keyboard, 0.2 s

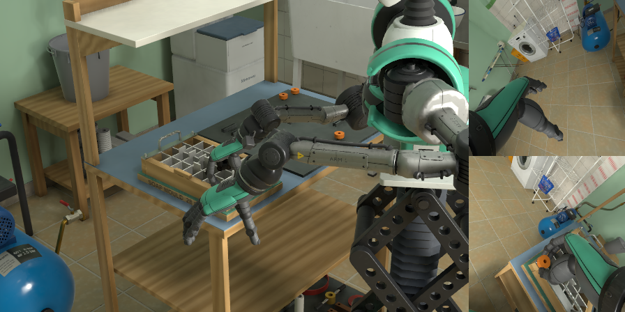R -50 938 1623, 1 100 -1, -97 1 26, 23, tips 14 27 124, 24 66 125, 6 64 125, -10 40 60, -21 40 54. L -42 764 1136, 0 100 0, 98 0 -22, 96, tips 15 12 123, 21 -106 124, 4 -106 125, -13 -107 122, -28 -104 102. Base. Camera 1833, -1 47 88, 100 3 0

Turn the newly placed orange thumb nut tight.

R> w1 e25 x14 thumb -2 -9 2 index 1 4 1 middle 0 3 2 ring 0 0 1 little 0 0 1
